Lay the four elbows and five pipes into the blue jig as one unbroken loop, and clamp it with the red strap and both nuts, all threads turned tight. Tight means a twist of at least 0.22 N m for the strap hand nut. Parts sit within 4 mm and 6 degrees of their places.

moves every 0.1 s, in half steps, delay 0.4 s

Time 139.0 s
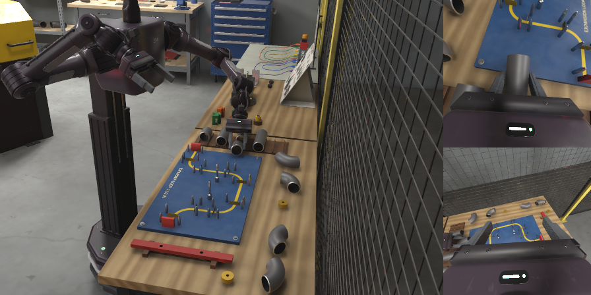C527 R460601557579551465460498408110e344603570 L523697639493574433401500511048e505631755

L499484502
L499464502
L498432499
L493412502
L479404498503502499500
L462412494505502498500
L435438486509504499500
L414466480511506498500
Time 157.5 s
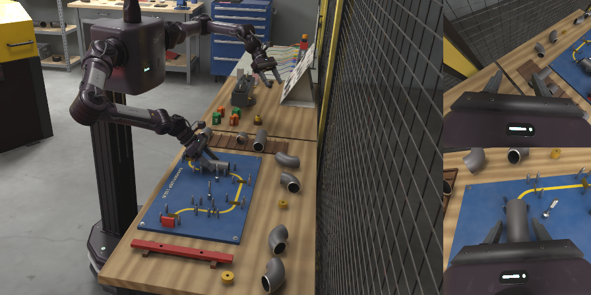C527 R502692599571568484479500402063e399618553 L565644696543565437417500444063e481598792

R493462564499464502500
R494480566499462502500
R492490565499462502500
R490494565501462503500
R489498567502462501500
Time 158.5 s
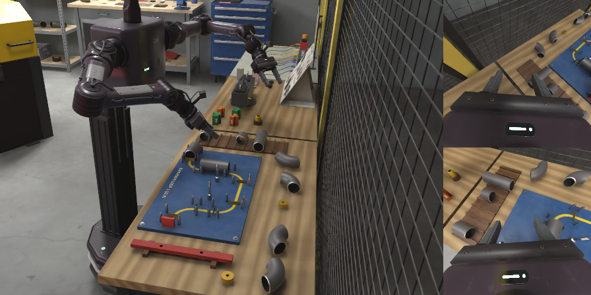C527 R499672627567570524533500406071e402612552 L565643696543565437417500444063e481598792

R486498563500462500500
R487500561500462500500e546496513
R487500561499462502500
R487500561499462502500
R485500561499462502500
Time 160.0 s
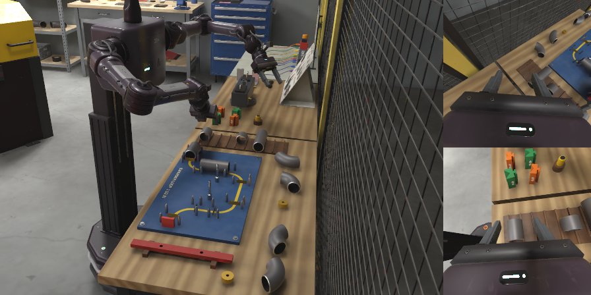C527 R492682675516573566597500477071e438616567 L565644696543565437417500444063e481598792

hold
hold
hold
hold
hold
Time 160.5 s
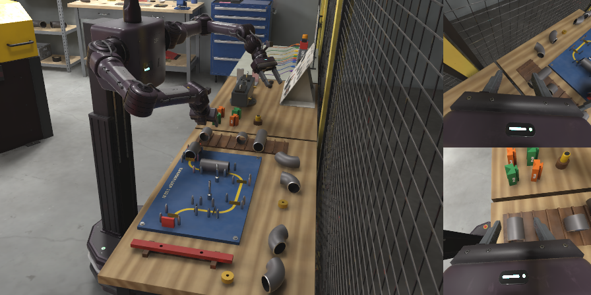C527 R492684674515573567597500477071e438617568 L565643696543565437417500444063e481598792

hold
R497500497
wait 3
R493514502500498500500
R488532504
R486544503500498500500
R490544503501498498460
R493538502501498498460
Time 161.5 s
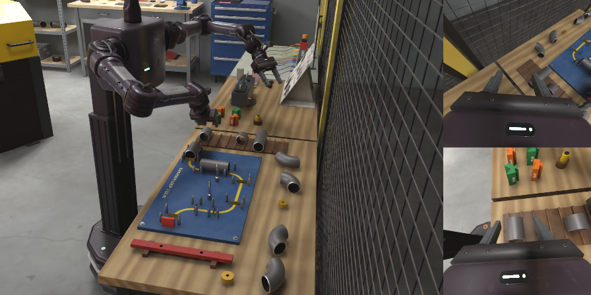C527 R492684674515573567597500477071e438617568 L565643696543565437417500444063e481598792

R496524499500500500460
R498512499500500500460
R498504499500500500460
R496502499500500500490
R496502499500500500490
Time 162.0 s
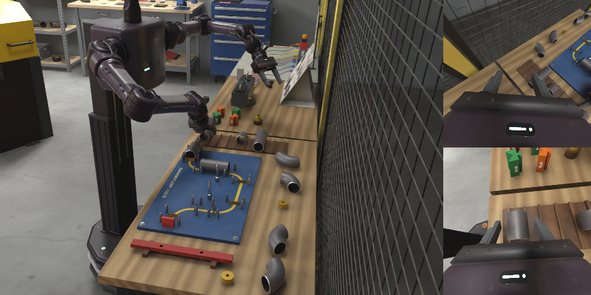C527 R490695675514573567598500479069e438623570 L565643696543565437417500444063e481598792

R496502499500500500490
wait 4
R496482499
R496460499
R498426493500502500500
R498404482500506500500
R500406455501514498500
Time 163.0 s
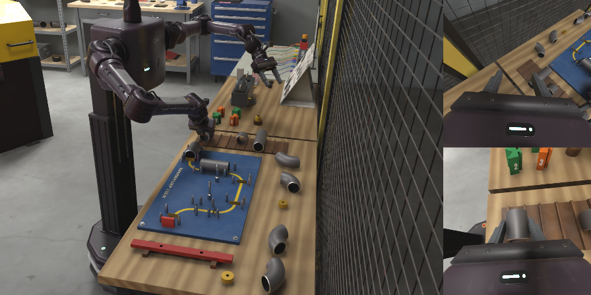C527 R490696675514573567598500479048e438623570 L565644696543565437417500444063e481598792

R503424426501524498500
R505448403500530500500
R507470391500534500500e415472454
R507486387502536501500e411478464
R507496387500536500500
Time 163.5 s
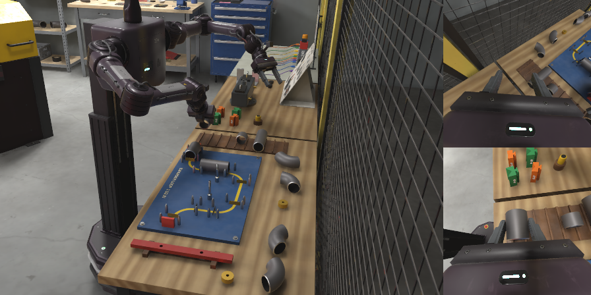C527 R490678670518573566596500473048e434614564 L565643696543565437417500444063e481598792

R505498386500538500500
R506498384500538500500
R506498383500536500500
R505498382500536500500
R504498384498538499500
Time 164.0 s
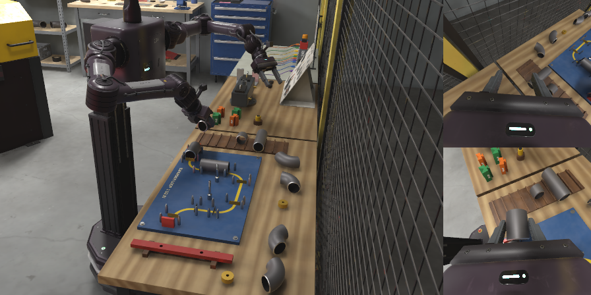C527 R492670641538573557583500444048e410608553 L565643696543565437417500444063e481598792

R506498384498538499500
R506498384501538498500
R504498384501538498500
R503498381500536500500
R503498381500536500500
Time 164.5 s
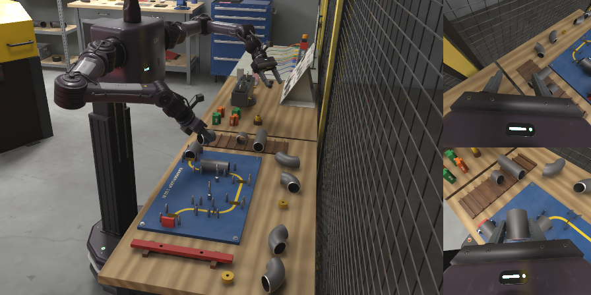C527 R493670609555573539558500419048e387605551 L565643696543565437417500444063e481598792

R502498383500538500500
R501498385498538499500
R502498383498538499500
R502500383500536500500
R501510385500536500500
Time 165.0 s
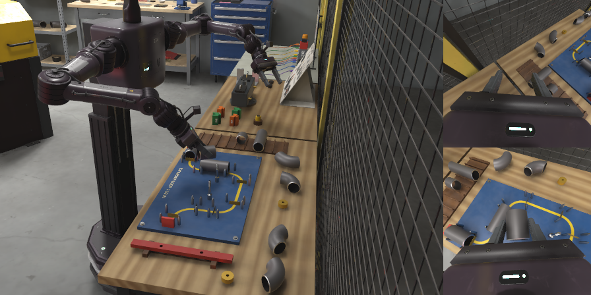C527 R495670576566573518526500404048e376602553 L565643696543565437417500444063e481598792

R500524395500534500500e519502495
R499544431498524499500
R498556465498512499500
R497550492
R497528501
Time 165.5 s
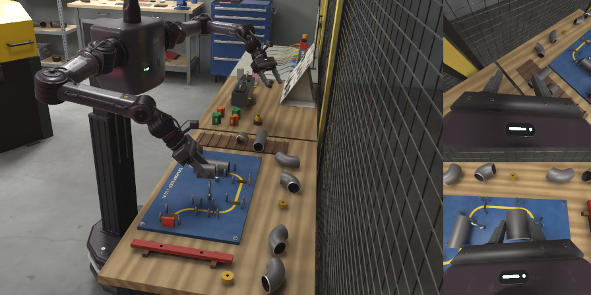C527 R495672544568573494491500400048e375602553 L565643696543565437417500444063e481598792

R498510506
R497502503
hold
hold
hold
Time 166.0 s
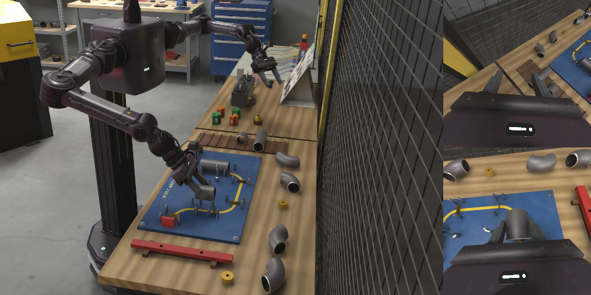C527 R495684533566574486480500402048e379604552 L565643695543565437417500444063e481598792

hold
hold
R499496504
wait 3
R499498502
hold
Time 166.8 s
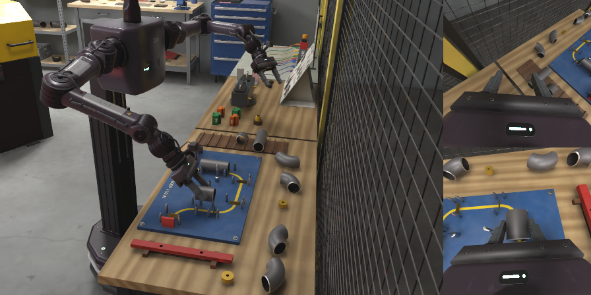C527 R495685534566574486480500402048e379605552 L565643696543565437417500444063e481598792

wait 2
R495500502
R495506502
R495514502500502500500
R497522501
R498524499
R497522501
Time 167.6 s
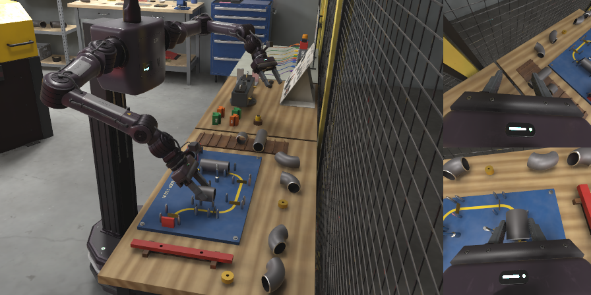C527 R495685534566574486480500402048e379605552 L565643696543565437417500444063e481598792

R499518502
R499516502
R497514501
R497512501
R497506501
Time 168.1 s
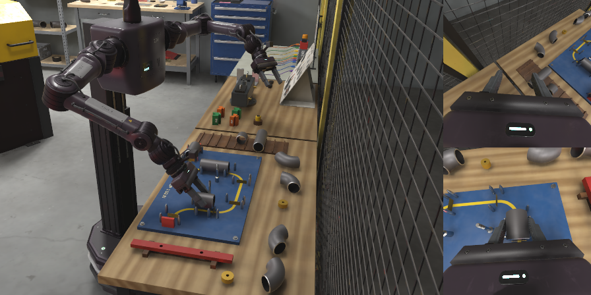C527 R495692534566574486479500402048e381607552 L565643695543565437417500444063e481598792

R499500502
hold
hold
R497498501500500500515
hold
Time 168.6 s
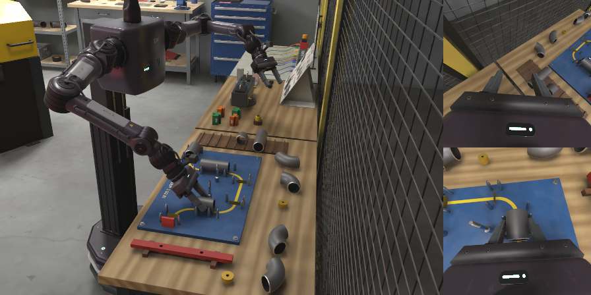C527 R495695534566574486479500402048e382608552 L565643695543565437417500444063e481598792

hold
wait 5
R499484502 L486510491500508500508
R499466502 L472520478500518500500
R497440501 L458532465502526501500
R497420503500498500500 L449542455504532501500
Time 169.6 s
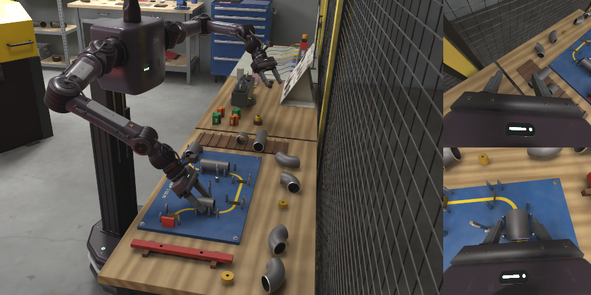C527 R495695534566574486479500402063e382608552 L565643696543565437417500444063e481598792

R498410506499496497500 L445546453504536501500
R498406512499494497500 L445546453502538501500
R498404523500488496500 L445546453504538501500
R496404533499482491500 L445546453504536500500
R495406541500476489500 L443546453503536499500e535522471
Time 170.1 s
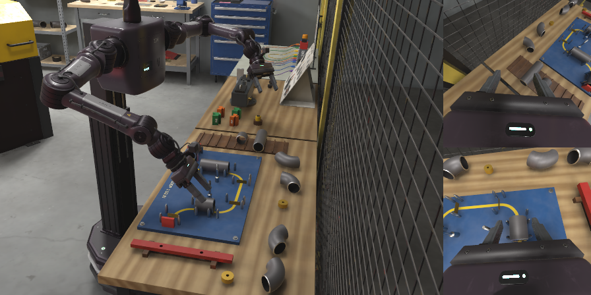C527 R495683534566574486479500402063e378605552 L557651688530566431408500460071e483600790

R495412545500474489500 L443546454504536501500
R495426541500478489500 L446552456504536500500
R497444531501484492500 L449562459504534500500
R498462521501488496500 L463566473502524501500
R499478513501492498500 L479564488502512501500
